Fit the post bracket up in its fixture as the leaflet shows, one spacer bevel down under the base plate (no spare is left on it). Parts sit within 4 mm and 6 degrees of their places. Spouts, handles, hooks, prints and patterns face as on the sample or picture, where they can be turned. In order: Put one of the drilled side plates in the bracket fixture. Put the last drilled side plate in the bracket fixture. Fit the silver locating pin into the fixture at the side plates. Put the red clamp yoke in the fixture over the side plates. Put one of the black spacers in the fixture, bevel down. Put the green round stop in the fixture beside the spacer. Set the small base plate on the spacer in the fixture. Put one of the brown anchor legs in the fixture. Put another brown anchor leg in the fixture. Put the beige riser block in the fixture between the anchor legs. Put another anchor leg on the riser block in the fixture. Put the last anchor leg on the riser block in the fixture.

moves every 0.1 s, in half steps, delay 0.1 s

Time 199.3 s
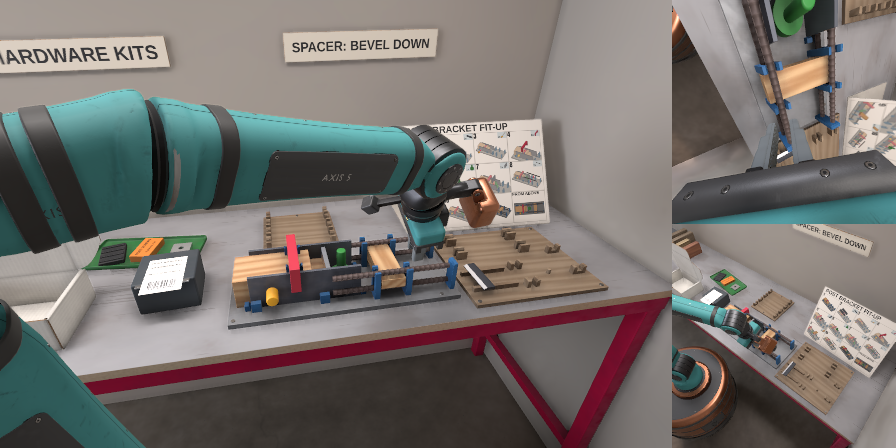C529 R538599396508592538484463592034

R484464485
hold
hold
hold
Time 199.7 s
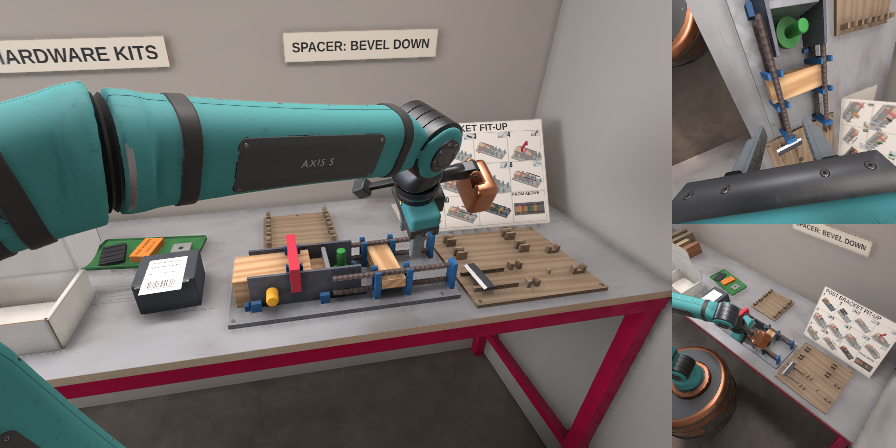C529 R535593393507592538484463592050

hold
hold
hold
hold
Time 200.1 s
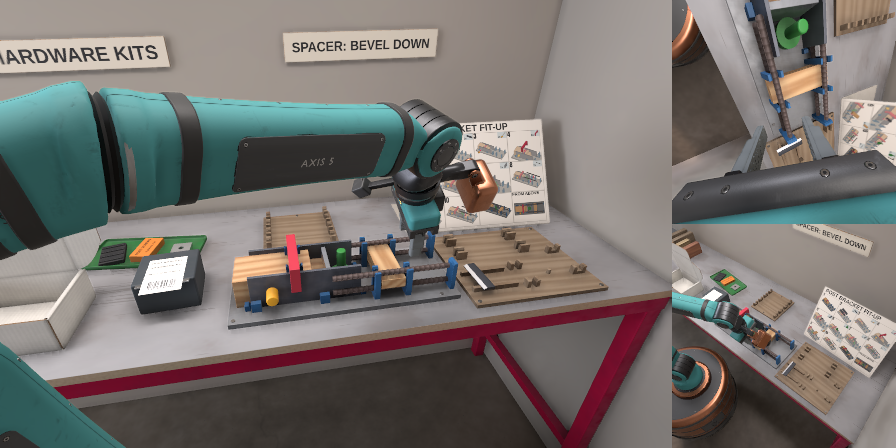C529 R535593393507592538484463592050

hold
hold
hold
hold
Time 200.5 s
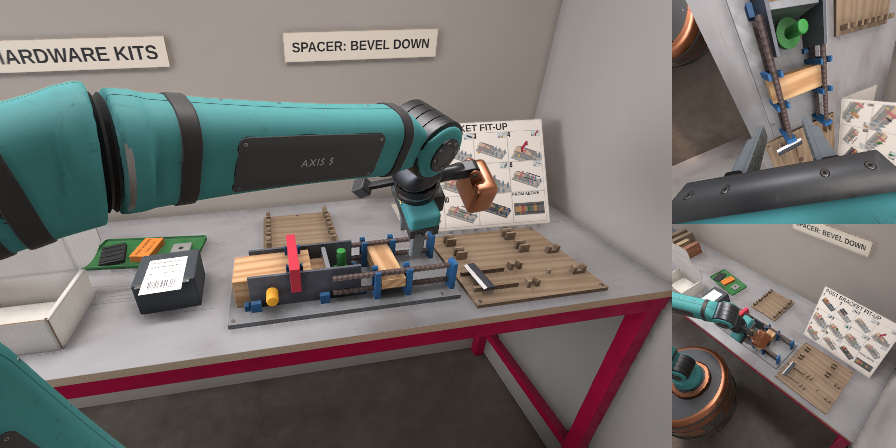C529 R535593393507592538484463592050

done
